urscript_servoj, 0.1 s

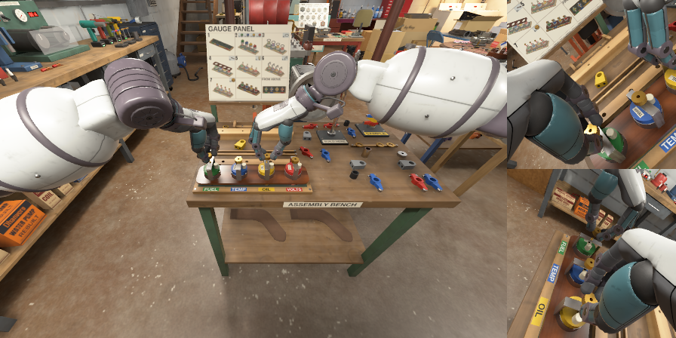R joints 125 48 -85 110 105 -56 -23, 688 -43 115, 1 6 -100, 17 98 6, 12, tips 22 43 153, 33 74 154, 9 75 154. L joints 102 52 -57 128 53 -85 52, 685 134 116, 6 -2 -100, -97 25 -6, 12, tips 21 -42 153, 33 -73 154, 9 -76 154. Torso joints 276. Base. Head 0 43. Camera 262 0 450, 73 0 -68, 0 -100 0
servoj([2.1812, 0.8399, -1.4837, 1.9154, 1.8313, -0.9752, -0.3966]) # right
rq_move(230) # right
set_thumb([0.022, 0.043, 0.153]) # right
set_index([0.033, 0.074, 0.154]) # right
set_middle([0.009, 0.075, 0.154]) # right
servoj([1.7761, 0.9092, -0.9991, 2.2371, 0.9267, -1.4846, 0.9151]) # left
rq_move(230) # left
set_thumb([0.021, -0.042, 0.153]) # left
set_index([0.033, -0.073, 0.154]) # left
set_middle([0.009, -0.076, 0.154]) # left
set_torso([0.276])
set_base([0.000, 0.000, 0.0000])
set_head([0.0014, 0.7502])

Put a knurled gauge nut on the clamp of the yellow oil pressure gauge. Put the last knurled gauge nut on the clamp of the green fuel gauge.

servoj([2.1768, 0.8402, -1.4848, 1.9155, 1.8279, -0.9721, -0.3978]) # right
rq_move(255) # right
set_thumb([0.022, 0.051, 0.151]) # right
set_index([0.033, 0.071, 0.154]) # right
set_middle([0.009, 0.071, 0.153]) # right
servoj([1.7734, 0.9071, -1.0010, 2.2367, 0.9227, -1.4835, 0.9154]) # left
rq_move(255) # left
set_thumb([0.021, -0.051, 0.151]) # left
set_index([0.033, -0.069, 0.153]) # left
set_middle([0.009, -0.071, 0.152]) # left
set_base([0.000, 0.000, 0.0001])
